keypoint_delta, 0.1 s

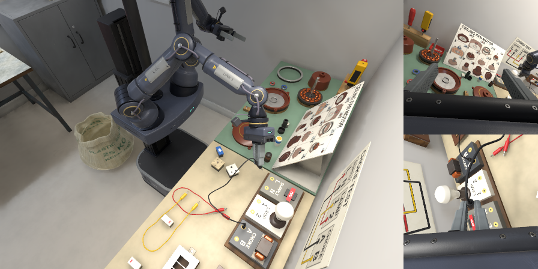R 171 678 403, 2 70 -71, -46 64 62, 11. L 155 594 1067, 72 7 -69, -60 -43 -67, 110. Base. Camera 876, -3 79 61, 100 4 0

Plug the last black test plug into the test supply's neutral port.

R524511503482498499482479480 L500500500500500499500500499 B500500500
